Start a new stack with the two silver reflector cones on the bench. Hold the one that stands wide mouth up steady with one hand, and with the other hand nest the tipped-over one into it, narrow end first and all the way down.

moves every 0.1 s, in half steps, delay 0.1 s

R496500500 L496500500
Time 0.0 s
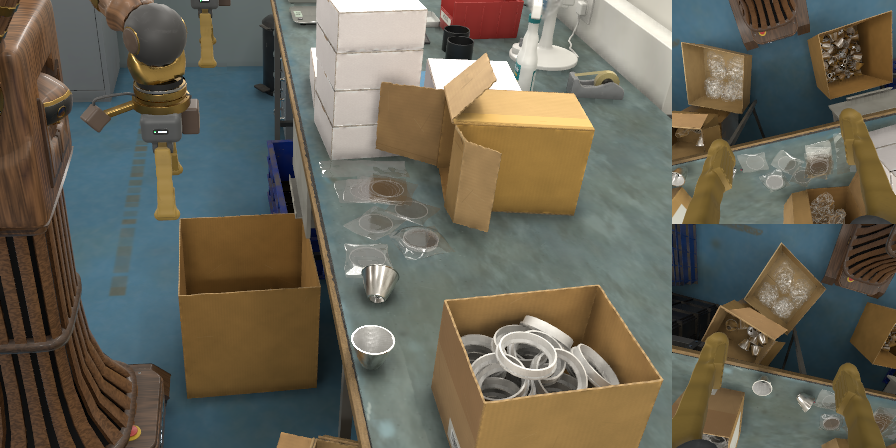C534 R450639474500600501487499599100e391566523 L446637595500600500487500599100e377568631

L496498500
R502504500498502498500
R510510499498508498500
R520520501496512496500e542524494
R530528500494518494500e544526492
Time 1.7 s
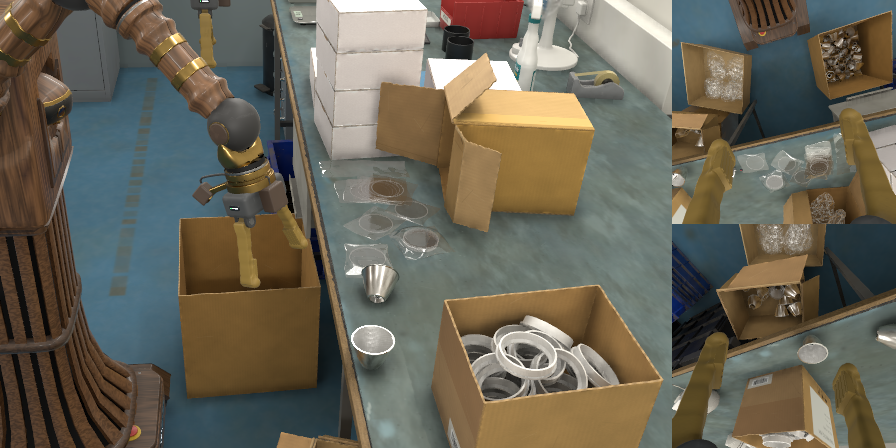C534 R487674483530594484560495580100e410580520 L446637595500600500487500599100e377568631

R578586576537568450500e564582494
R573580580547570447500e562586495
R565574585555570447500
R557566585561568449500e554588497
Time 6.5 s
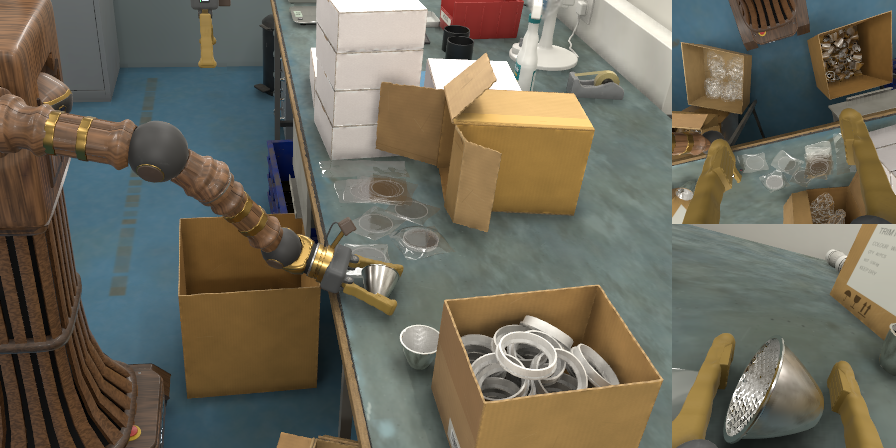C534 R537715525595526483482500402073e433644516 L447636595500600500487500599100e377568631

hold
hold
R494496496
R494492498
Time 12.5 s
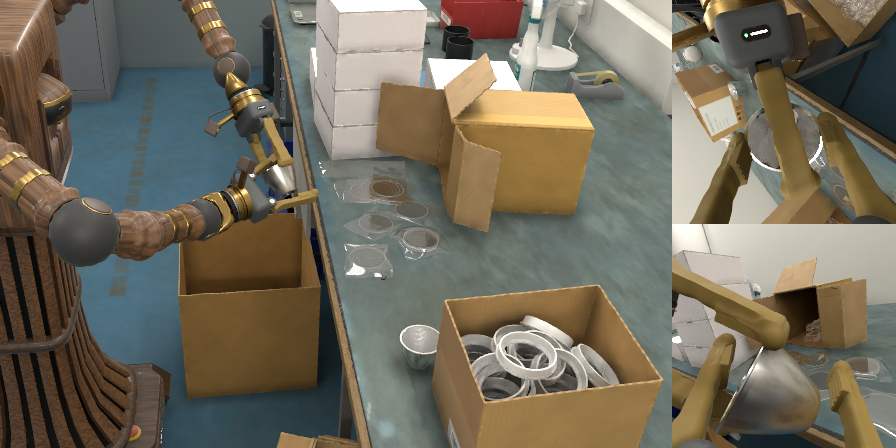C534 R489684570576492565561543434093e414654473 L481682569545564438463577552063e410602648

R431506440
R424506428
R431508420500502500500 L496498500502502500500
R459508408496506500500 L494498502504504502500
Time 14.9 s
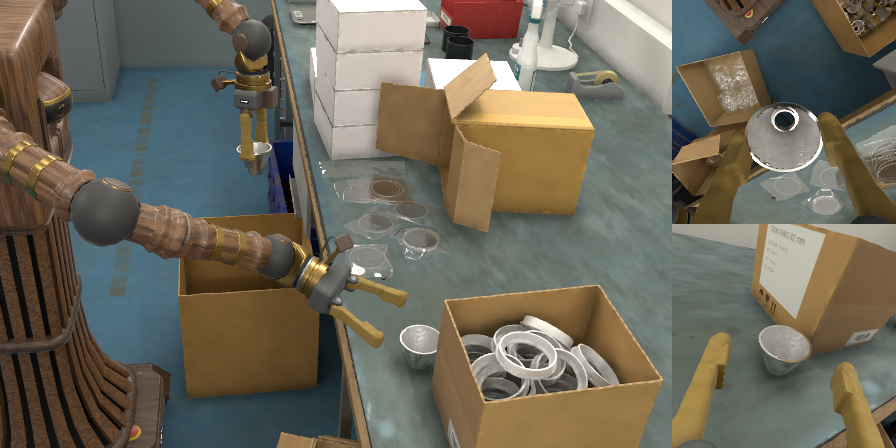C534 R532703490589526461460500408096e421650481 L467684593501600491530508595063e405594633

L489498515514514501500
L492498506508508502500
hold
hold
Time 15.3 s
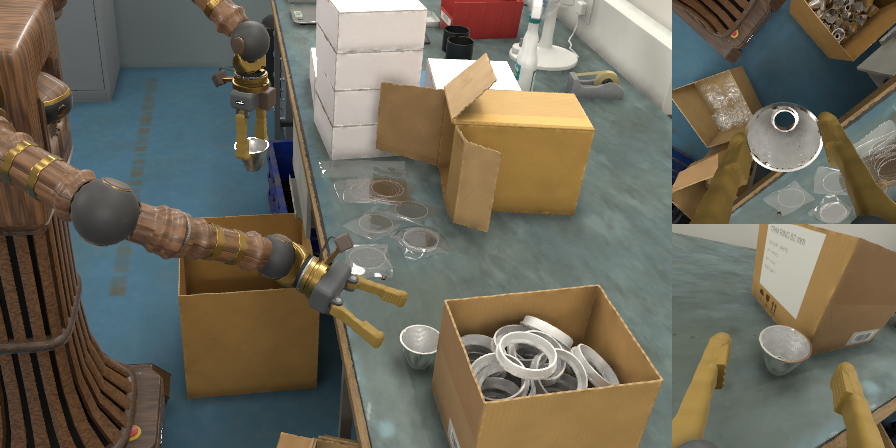C534 R532703490589526461460500408096e421650482 L466684595500600500538500592063e404593630

hold
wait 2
Re514516527 L494502500e520538503
R496496500e513520525 L494510500e520546503
Re513524521 L496520500e520556503
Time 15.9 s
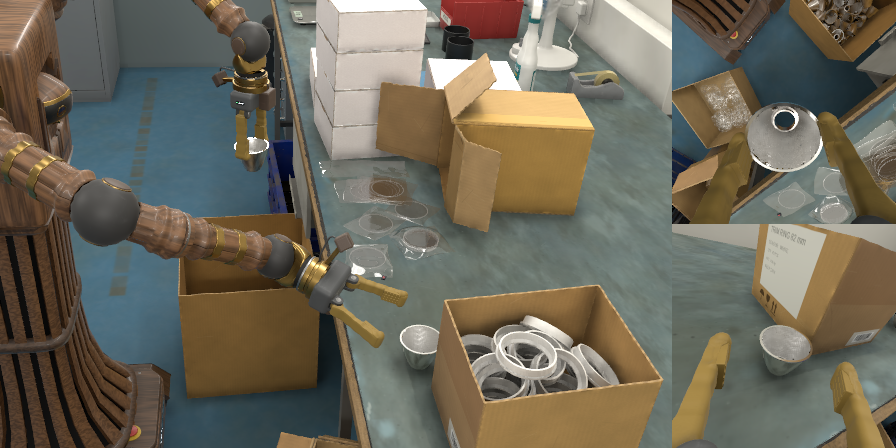C534 R532704490589526462460500408096e421650481 L466684595500600500538500592063e404594630

Re511526517 L496528500e518564499
Re511530515 L496534500e518570499
Re511532513 L496540500e518576499
Re511534513 L496542500e518578499
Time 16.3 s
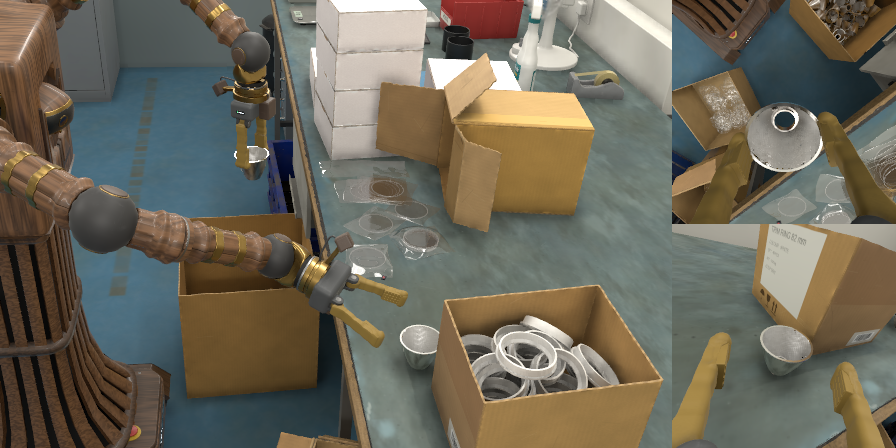C534 R532704491589526462460500408096e421652480 L466690595500600500538500592063e404599630

Re511534513 L496544500e518578499
Re511534515 L496540500e518574499
Re511532517 L496536500e518568499
R496500498e513528519 L496528500e518560499
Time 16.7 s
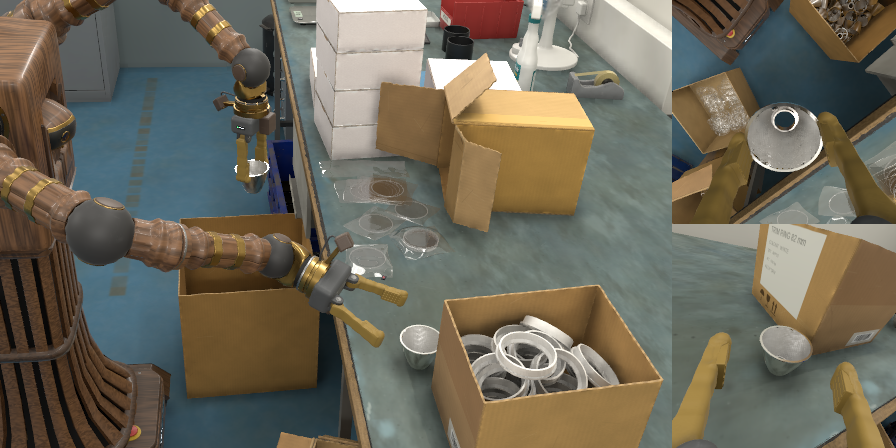C534 R532703490589526461460500408096e419657477 L466698595500600500538500592063e405608630

Re515522523 L496518500e518552499
hold
hold
hold
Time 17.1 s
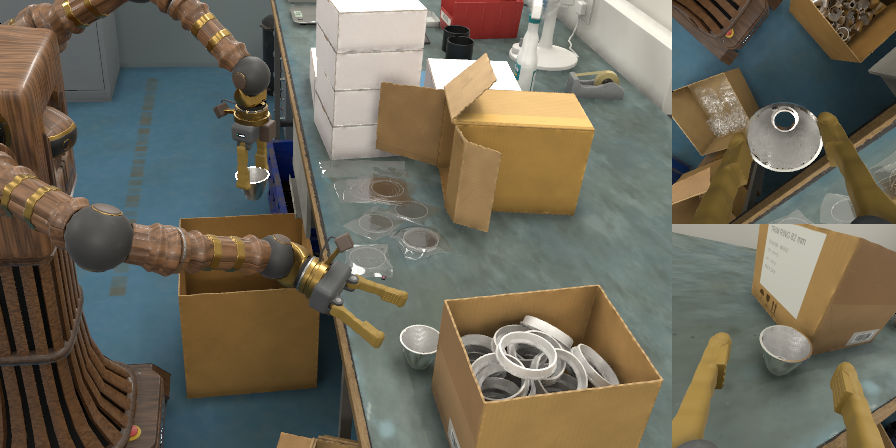C534 R532703490589526461460500408096e419658477 L466701595500600500538500592063e404611630

hold
R500510496500500500488
R507522490
R521540481
R533548474
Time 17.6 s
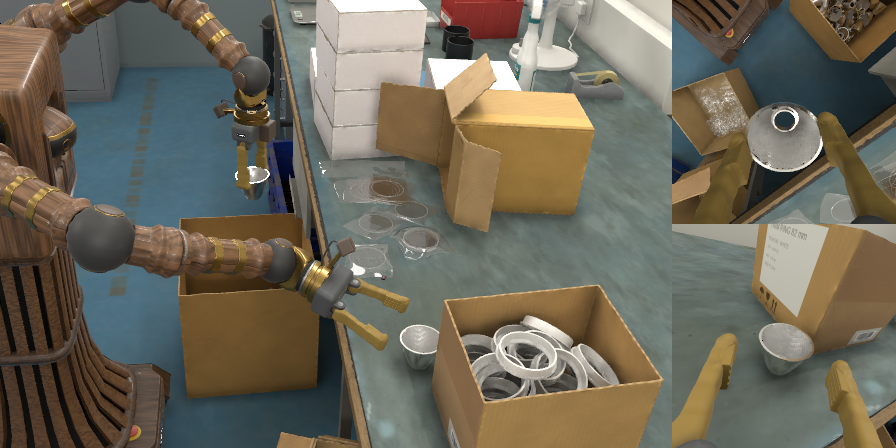C534 R534707489589526461460500408084e420660479 L466701595500600500538500592063e405611630

R542546472
R546536471500502500500
R541522476
R527512482
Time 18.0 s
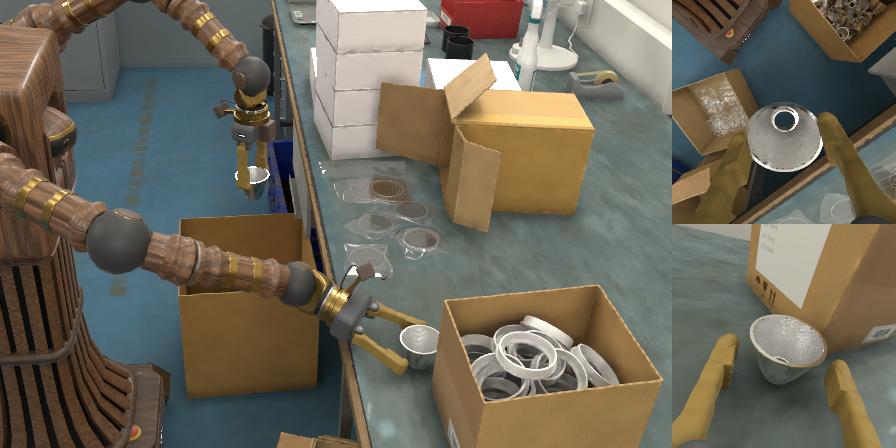C534 R543714484588526461459500409084e425666488 L466701595500600500538500592063e404611630

R511504489
R502500494
hold
hold
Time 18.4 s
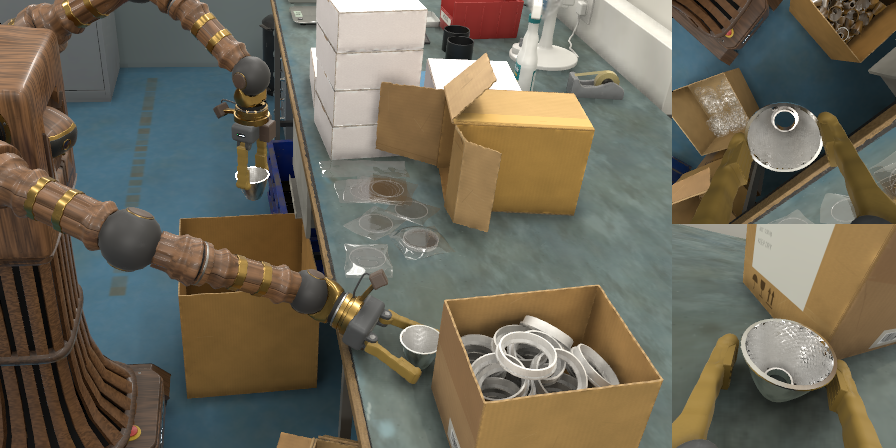C534 R546716482588526461459500409084e426668492 L466701595500600500538500592063e405611630

hold
R488496501498500500466
hold
hold
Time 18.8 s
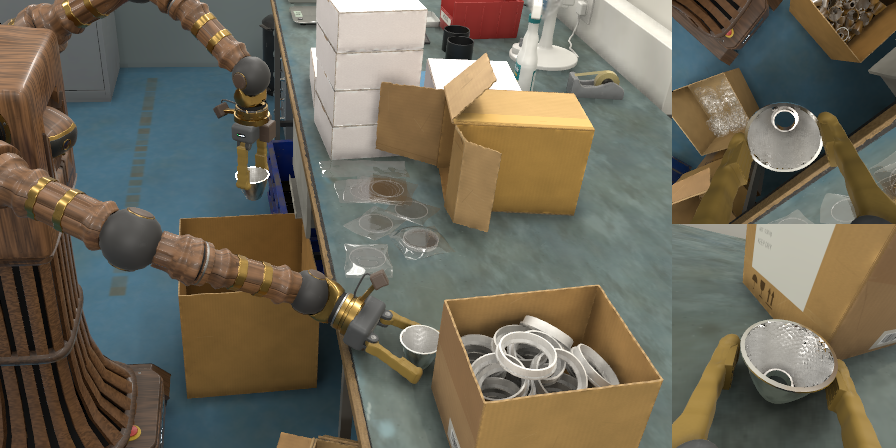C534 R546716483588526461459500409065e426669492 L466701595500600500538500592063e405611630

hold
R490494501
R490490501
R490484501
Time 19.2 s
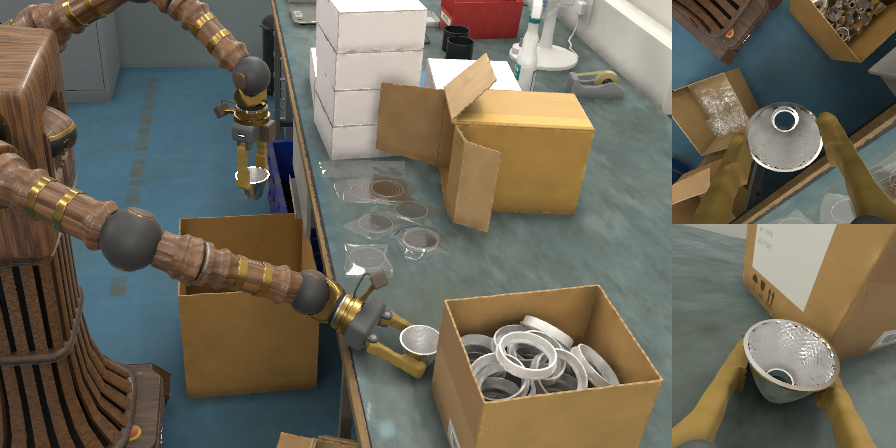C534 R546715483588526461459500409053e426669492 L466701595500600500538500592063e405611630

R488474499
R488468499
R490468499
R492474498
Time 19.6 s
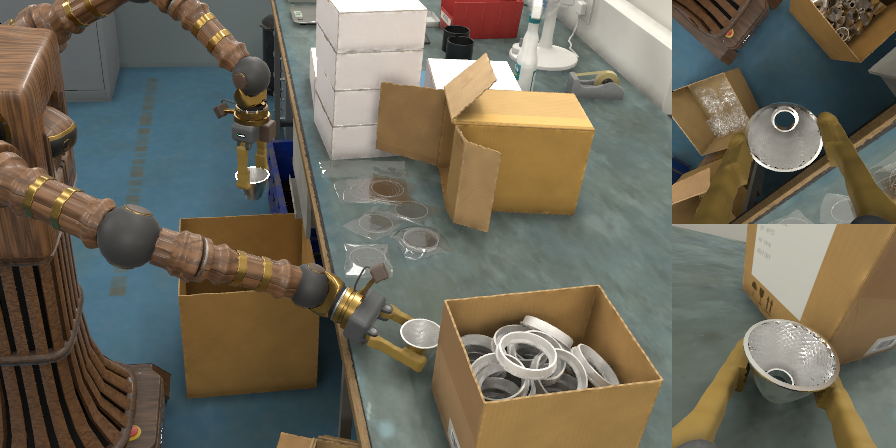C534 R546711482588526461459500409053e426666490 L466701595500600500538500592063e405611630

R492484500
hold
hold
hold
R479494513500494500500 L496492500
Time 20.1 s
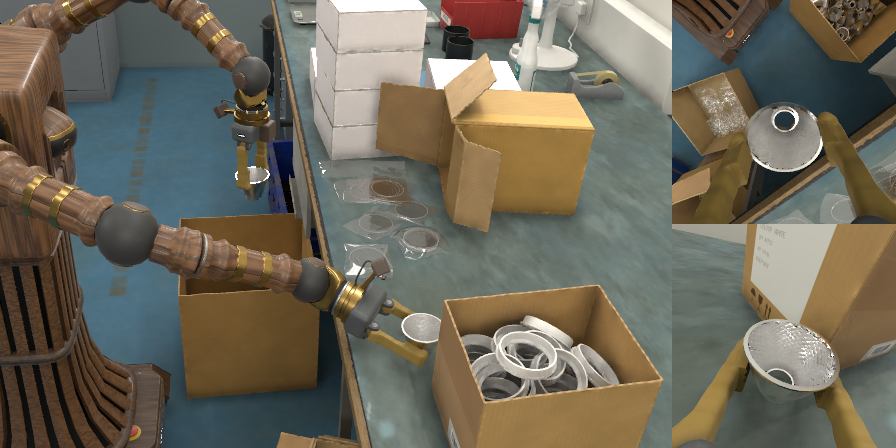C534 R546709483588526461459500409053e426665490 L466701595500600500538500592063e405611630

R462490528500486500500 L496486500500500498500
R439484553500474500500 L496476500
R418484579500464500500 L496470500
R403486602500458498500 L498470500
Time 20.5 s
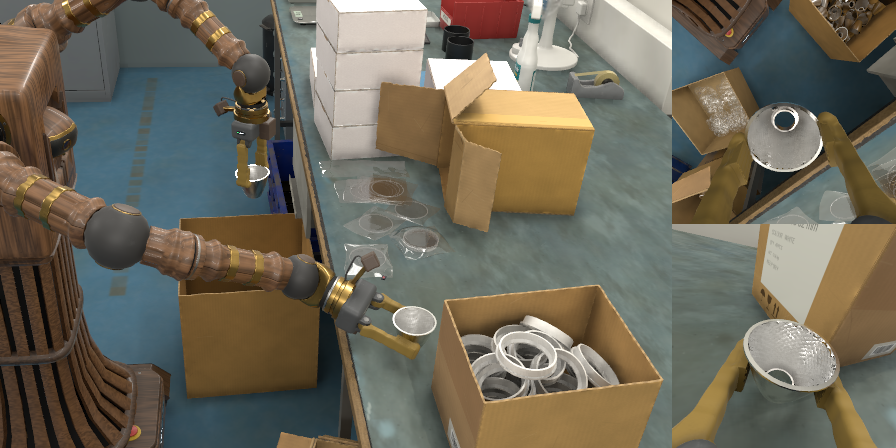C534 R540708489592526469468500405053e420660479 L466698595500600500538500592063e404609630

R396492614500454498500 L498476500
R395498622500452498500 L496486500
R395502626500450500500
R397506630500450500500
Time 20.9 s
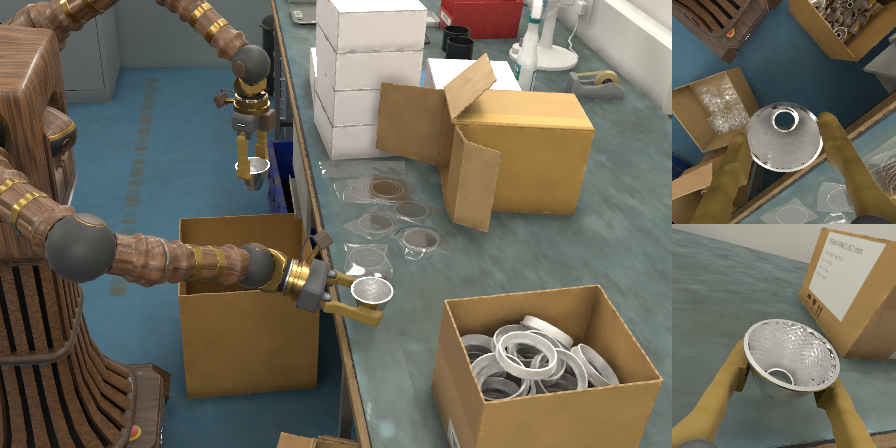C534 R522707508597525495495500400053e412658468 L466695595500600500538500592063e403608630

R399508630500448500500
R401510632500448498500
R401512632500450498500
R401514636500450500500
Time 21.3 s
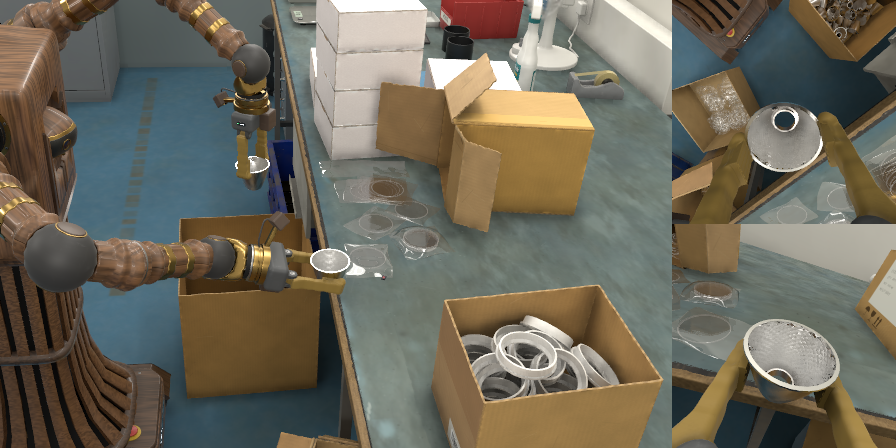C534 R508708528595525520521499402053e409659465 L466695595500600500538500592063e403608630

R403514638500450500500
R405516637500450500500
R408516639500450498500
R412516639500450498500
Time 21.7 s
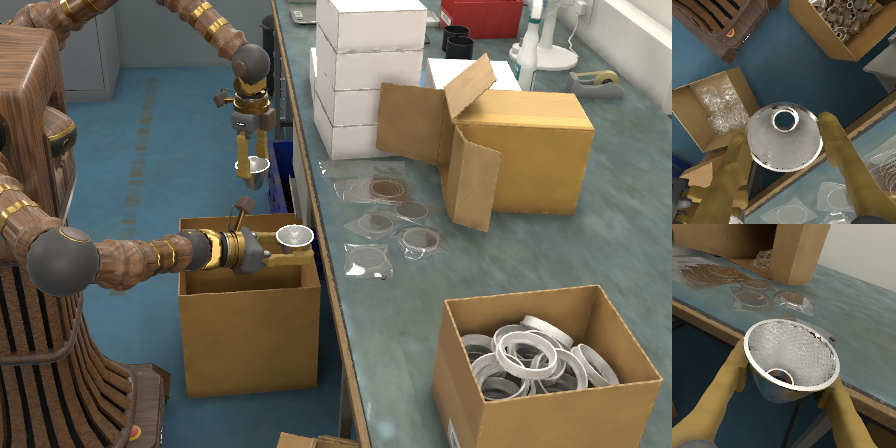C534 R489711554583524550551499414053e411662467 L466695595500600500538500592063e403608630

R416516641500452498500
R424514638500456500500
R431514634500462500500
R445512621500472500500
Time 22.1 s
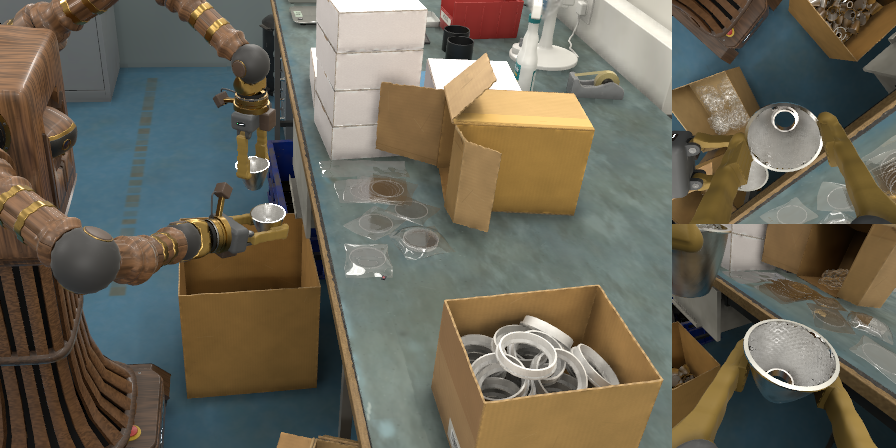C534 R476714579567524571573499432053e418666477 L466695595500600500538500592063e403608630

R458512603500484500500
R470508578
R481504553
R488500529
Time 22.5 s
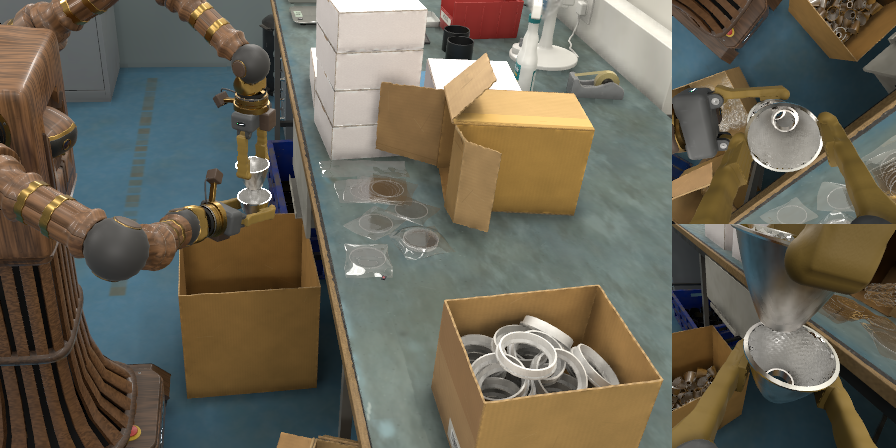C534 R469716595559524577579499439053e423668486 L466695595500600500538500592063e403608630

hold
R496498502
hold
hold
L496506500500500502500
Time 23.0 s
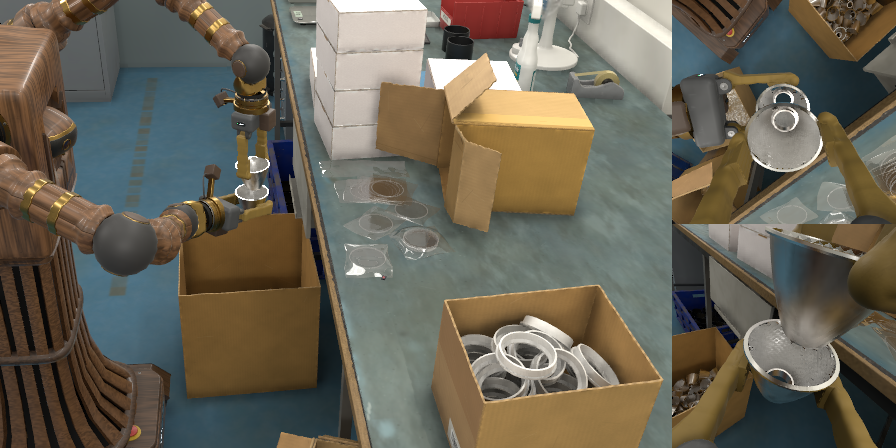C534 R468717598559524577579499439053e425669489 L466695595500600500538500592063e403608630

L496516502500500504500
L496532502500500508500
L496542502502500508500
L494548500502500508500
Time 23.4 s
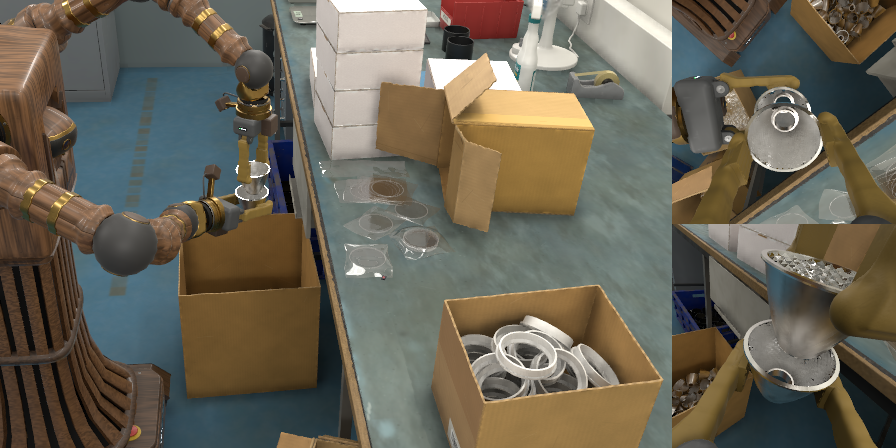C534 R468717598559524577579499439053e425669489 L467700595496600500538501592063e405612630

L494546500
L494540500
L494530500
L496520500
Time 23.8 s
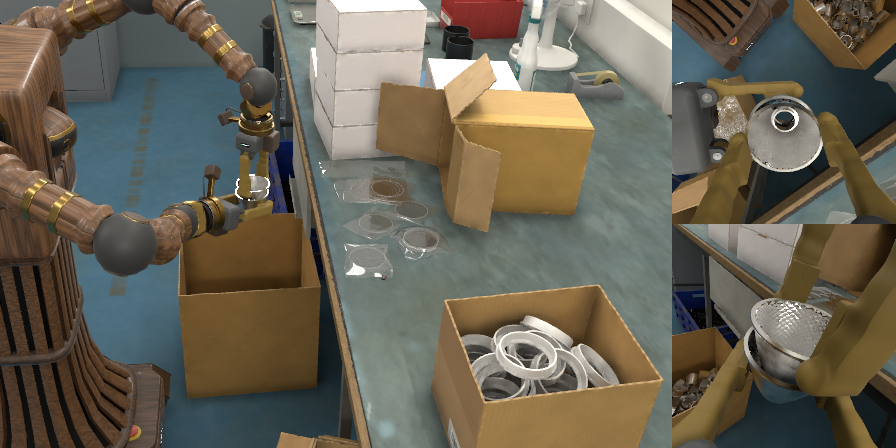C534 R468717598559524577579499439053e425669489 L466707595494600501538501592063e408617629

L496512500
hold
hold
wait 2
L496498500
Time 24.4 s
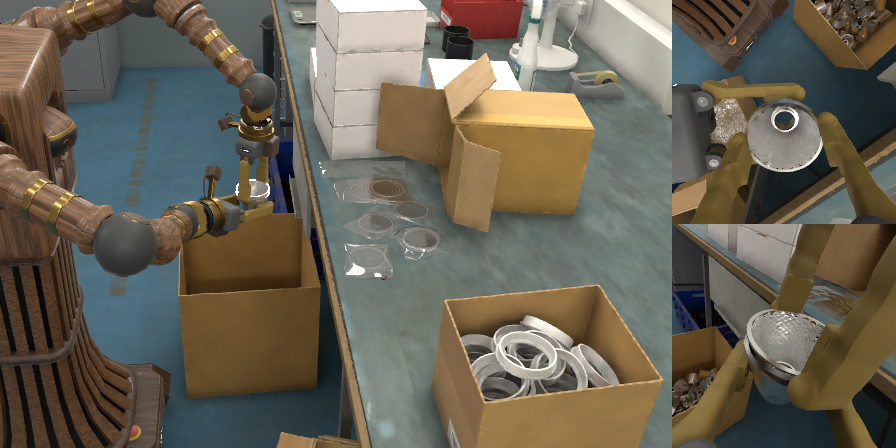C534 R468717598559524577579499439053e425669489 L466709595494600501538501592063e408617629

L496496500
L496494500500500500522
hold
hold
hold
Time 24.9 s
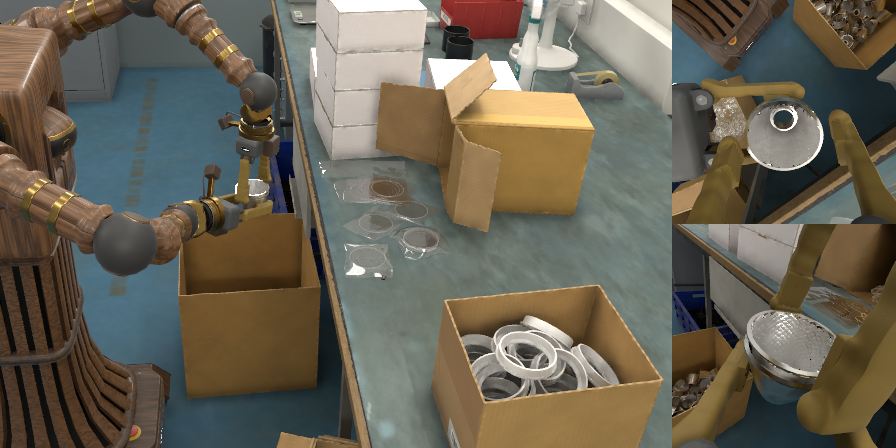C534 R468716598559524577579499439053e425669489 L466708595494600501538501592085e408617629

L496496500
L496488500
R498498498 L494476502
R502498492500502500500 L490458509
R509496481500506500500 L485444519
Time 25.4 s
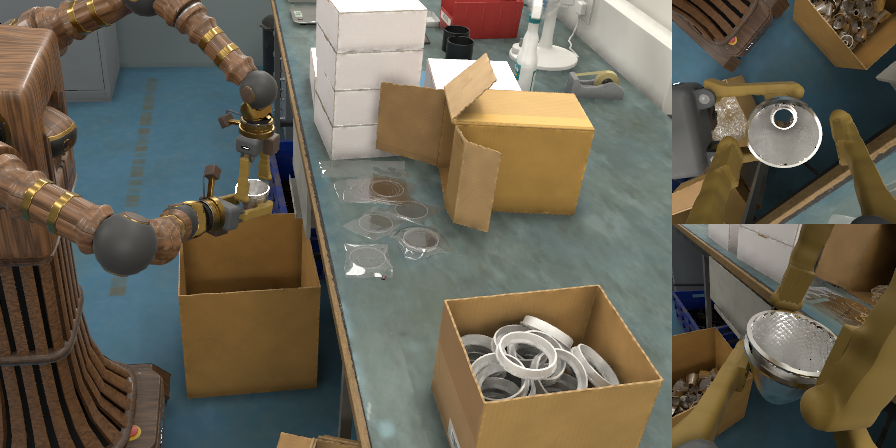C534 R468717598559524577579499439053e425669489 L466707595494600501538501592085e408616629

R528494456500516500500 L476440533
R546492429500526498500 L468442544
R563490402500534498500 L466454542
R572486384500542498500 L472466534
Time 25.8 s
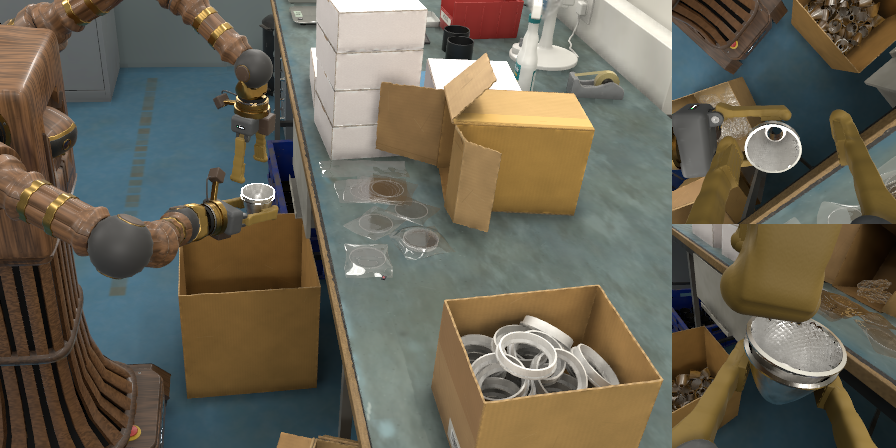C534 R474716590567524570572499431053e422668483 L463696601494600501538501592085e402606635

R577484376500546500500 L483480519500500500500
R579482371500546500500
R581482369500546500500
R581480369500548500500
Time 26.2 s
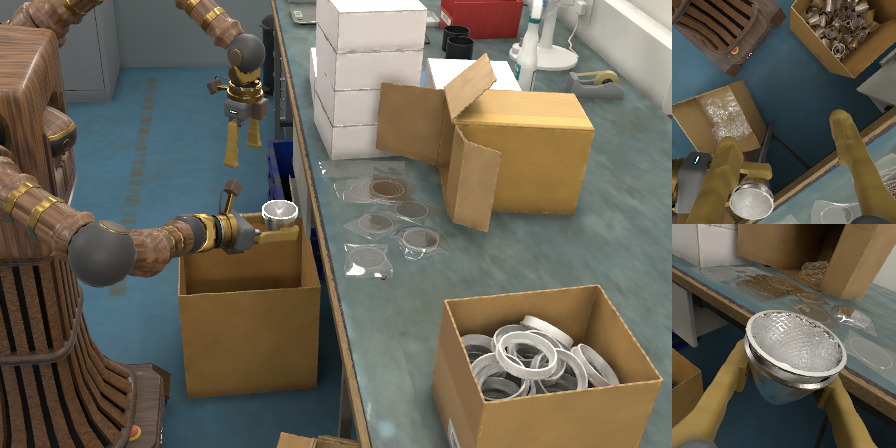C534 R488714568583524550552499415053e418665476 L460693605494600501538501592085e400603637

R579480369500548500500
R577480372498548500500
R577482370498546500500
R577482370500546500500
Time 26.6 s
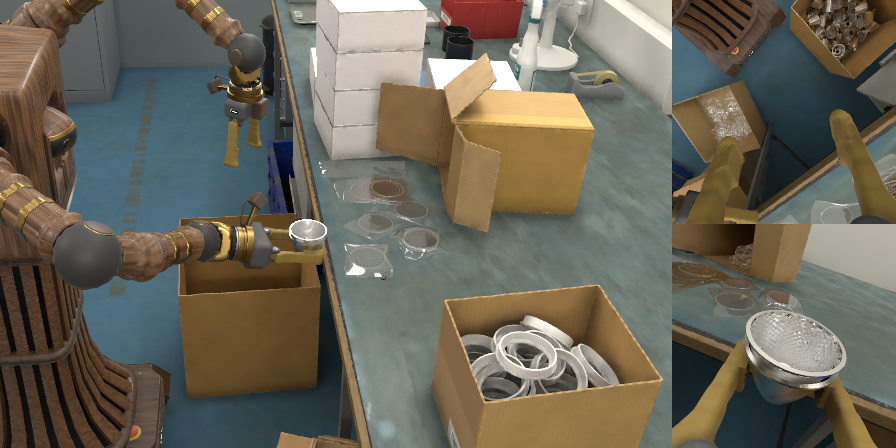C534 R503710545594524525526498403053e415662472 L460693605494600501538501592085e400604637

R577484370500546500500
R577484370500548500500
R577486372500548500500
R577488372500546500500
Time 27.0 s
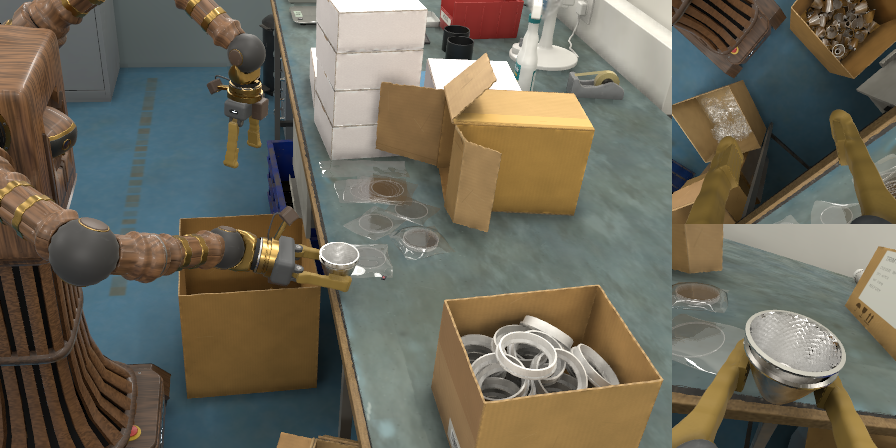C534 R517708522597524498498498400053e416660473 L460693605494600501538501592085e400604637

R577492374500544500500
R577496376498544500500
R576504384498538500500
R570512396500530500500
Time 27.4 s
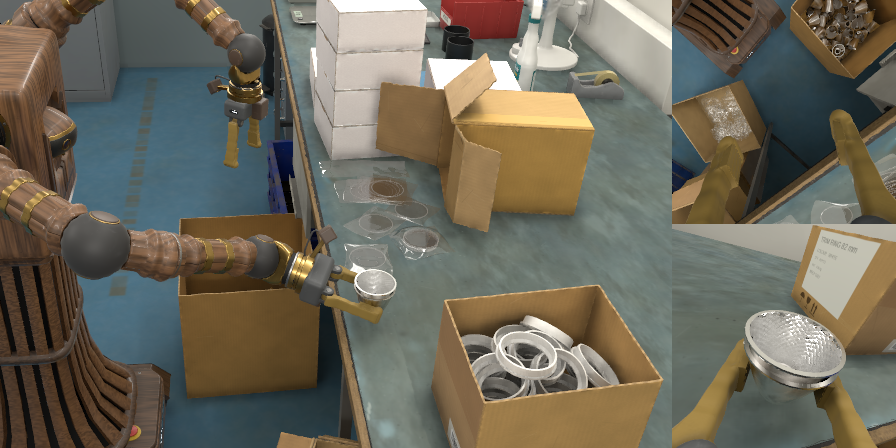C534 R532707500593524472471498404053e420661479 L460693604494600501538501592085e400603637

R559522415500520500500
R548526435500512500500
R532530458
R517528475
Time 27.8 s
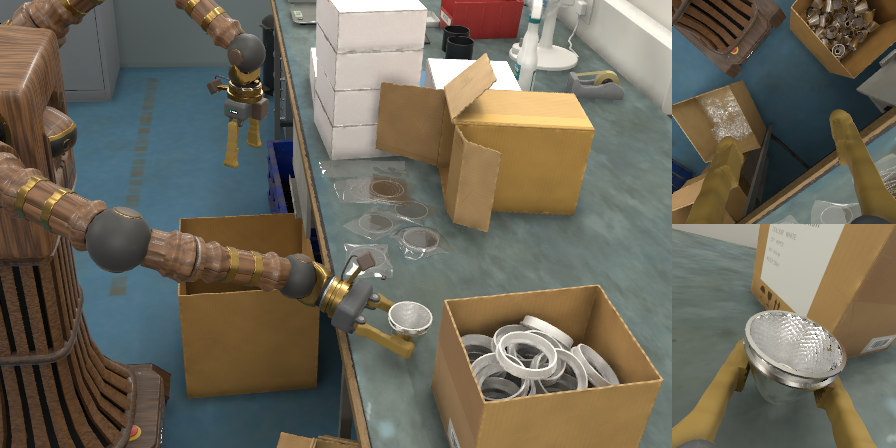C534 R542710486589524461460498408053e424665486 L460693604494600501538501592085e400603637

R503522490
R496516498
hold
hold
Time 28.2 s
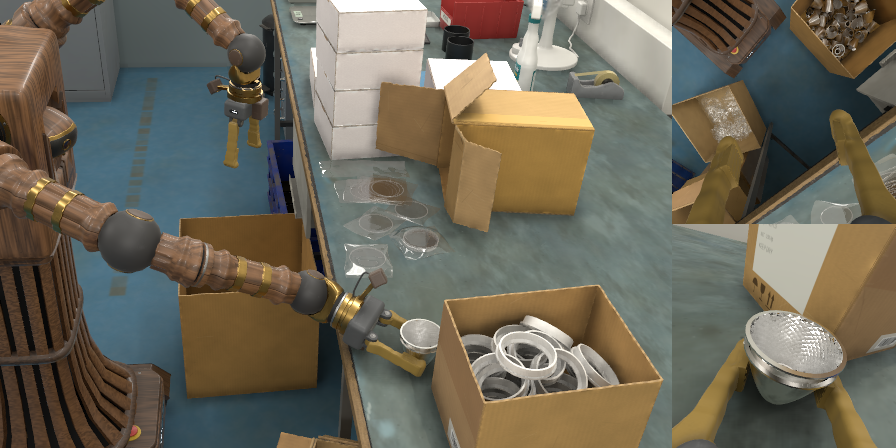C534 R546715483589524461460498408053e426670492 L460693605494600501538501592085e400604637

hold
hold
hold
R488498501500500500519
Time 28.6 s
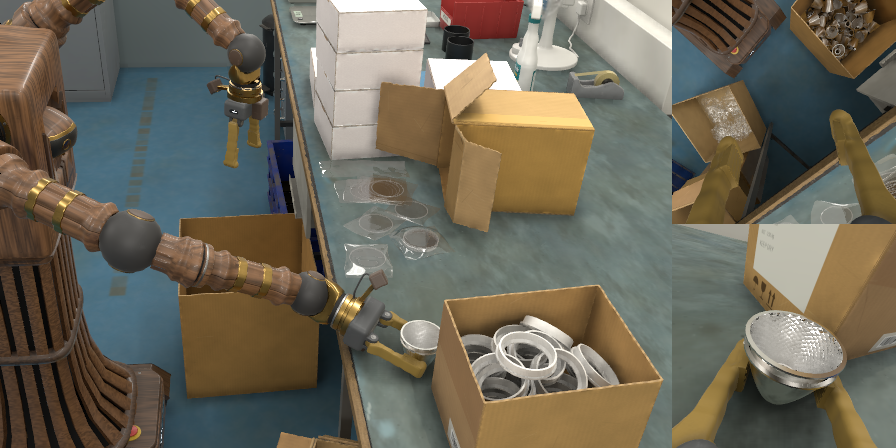C534 R546715483589524461460498408053e426670492 L460693605494600501538501592085e400604637

hold
hold
R488498501498500498500
R484496503498500498512
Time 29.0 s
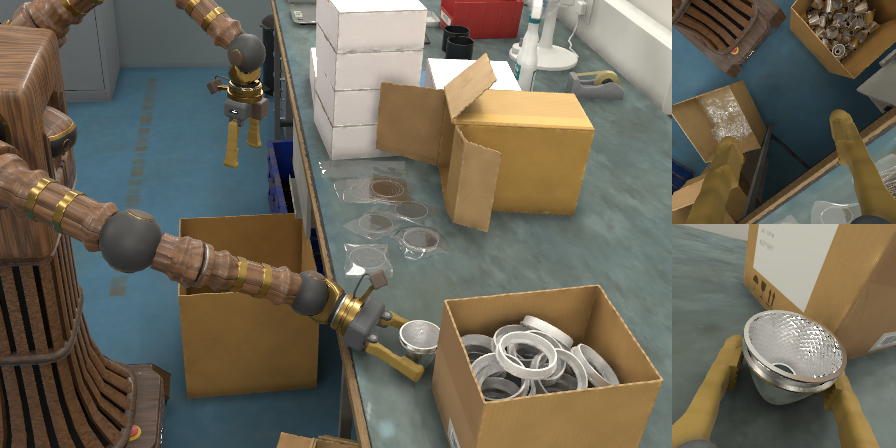C534 R546715483589524461460499408072e426670492 L460693605494600501538501592085e400604637

R476494507
R463490514498500500510
R447484521
R433474528500500498500
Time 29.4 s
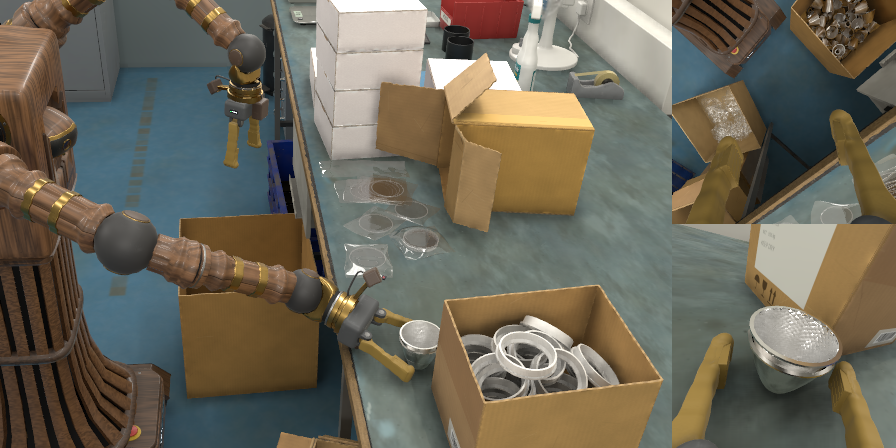C534 R542714485589524460460498409092e424667487 L460693605494600501538501592085e400604637

R424468532
R422460532
R422456532
R431456528
